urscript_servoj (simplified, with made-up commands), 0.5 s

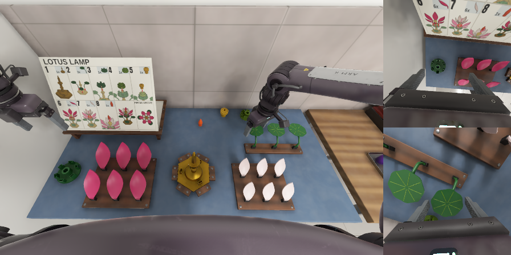R joints 103 45 -124 89 -65 10 105, 520 -284 67, 0 0 -100, -48 88 0, 88. L joints -13 122 3 101 -72 28 111, 416 473 231, 0 0 -100, 0 -100 0, 110. Torso joints 719. Base. Head 0 54. Camera 129 1 628, 58 0 -81, 0 -100 0
right: servoj([1.7953, 0.7771, -2.1670, 1.5457, -1.1378, 0.1685, 1.8278])
right: rq_move(51)
left: servoj([-0.2242, 2.1261, 0.0518, 1.7714, -1.2485, 0.4872, 1.9314])
left: rq_move(0)
set_torso([0.719])
set_base([0.000, 0.000, 0.0000])
set_head([0.0003, 0.9458])

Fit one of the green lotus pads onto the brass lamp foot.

right: servoj([1.7936, 0.7765, -2.1662, 1.5419, -1.1359, 0.1715, 1.8251])
right: rq_move(137)
set_base([0.000, 0.000, 0.0002])
set_head([0.0016, 0.9458])
